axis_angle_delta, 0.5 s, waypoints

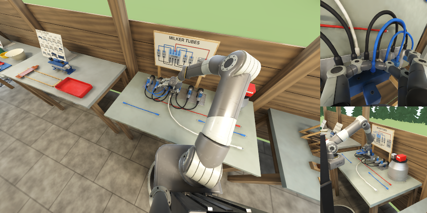R 709 103 121, 22 40 -89, 30 84 45, 6, tips 0 -16 157, 30 95 177, 0 13 159, -30 94 176. Base. Head 2 56. Camera 10 159 863, 56 2 -83, 3 -100 0

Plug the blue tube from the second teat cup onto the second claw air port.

position: 1.7 -0.7 0.2; rotation: -0.24 -0.97 -0.07 0.2; gripper: 0.0; thumb: 0.0 1.6 -0.9; index: 0.0 0.0 0.0; middle: 0.0 -2.7 -1.8
base: 0.0 0.0 0.0
head: 0.0 -0.1
